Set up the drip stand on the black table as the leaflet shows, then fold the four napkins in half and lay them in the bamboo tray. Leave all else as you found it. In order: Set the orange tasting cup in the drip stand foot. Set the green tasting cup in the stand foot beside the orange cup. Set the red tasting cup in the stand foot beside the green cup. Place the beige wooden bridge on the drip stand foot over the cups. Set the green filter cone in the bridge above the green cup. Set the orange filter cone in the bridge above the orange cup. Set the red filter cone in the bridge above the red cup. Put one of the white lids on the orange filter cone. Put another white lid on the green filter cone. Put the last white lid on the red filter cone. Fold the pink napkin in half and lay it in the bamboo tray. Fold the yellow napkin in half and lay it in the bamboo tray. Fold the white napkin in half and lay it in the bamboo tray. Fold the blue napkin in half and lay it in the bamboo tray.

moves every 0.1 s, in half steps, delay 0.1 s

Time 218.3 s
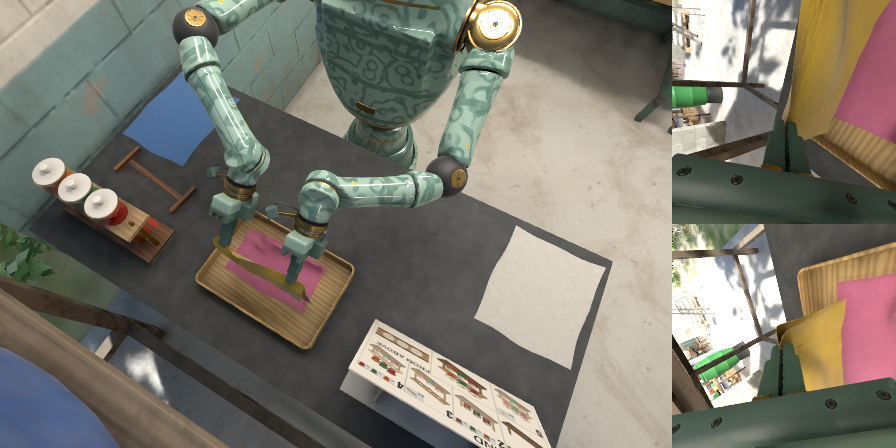C567 R427710322464566434532575558002e422650422 L466710301464567434532575558002e553687358

R468512455486500509500 L470510453484500509500
R479508469488500506500 L479506467488500506500
R491502484 L489502482
R498498496
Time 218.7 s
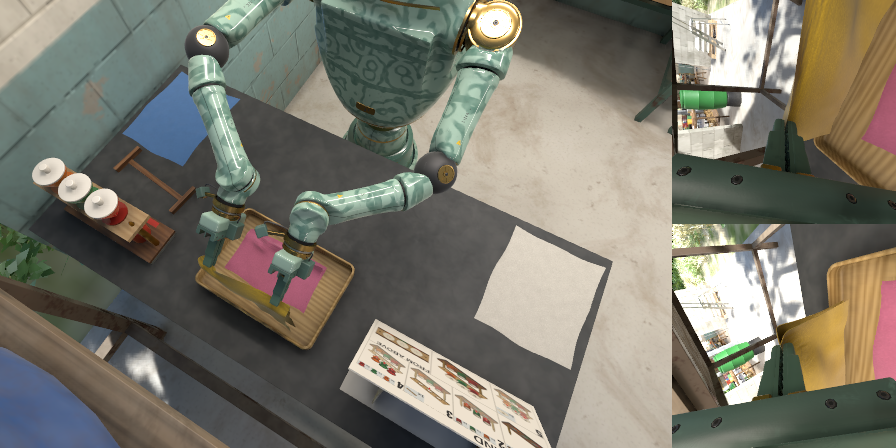C567 R420712313461557428527582551002e425656419 L459713292461558428528582551002e548685359

hold
hold
hold
hold
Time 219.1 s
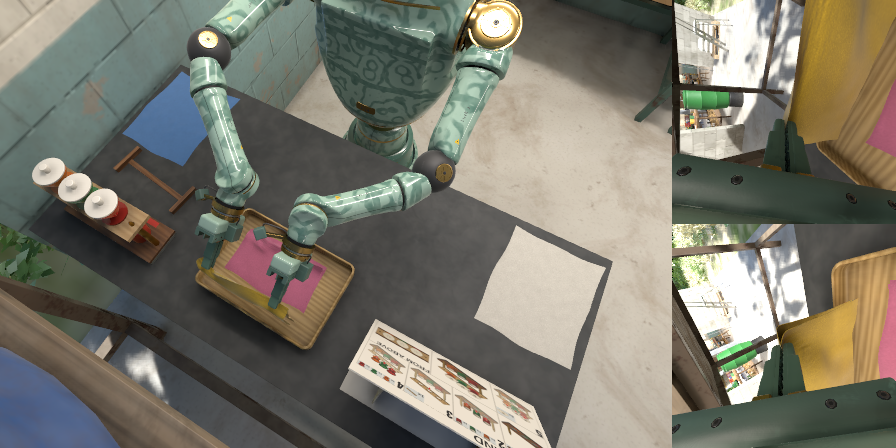C567 R420712313461557428527582551002e425656419 L459713292461558428528582551002e548685359

hold
hold
hold
hold
